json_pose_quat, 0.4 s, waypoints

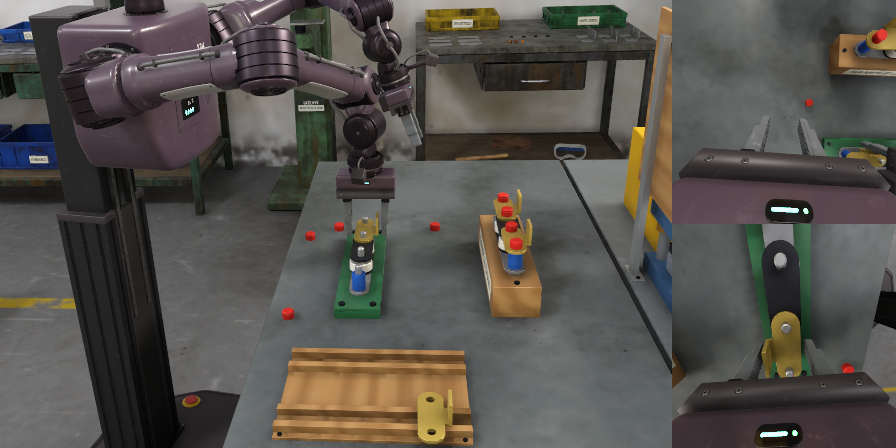R 456 31 65, 0 0 -100, -99 -17 0, 57. L 514 260 183, 34 3 -94, 11 -99 0, 41. Base. Camera 769 -1266 684, -25 87 -41, 96 26 -4
{"right": {"position": [0.456, 0.031, 0.065], "rotation": [0.001, 0.765, -0.644, -0.001], "gripper": 0.057}, "left": {"position": [0.514, 0.260, 0.183], "rotation": [0.008, -0.983, -0.057, -0.173], "gripper": 0.041}, "base": [0.000, 0.000, 0.000]}

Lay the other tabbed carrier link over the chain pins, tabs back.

{"right": {"position": [0.456, 0.032, 0.128]}}
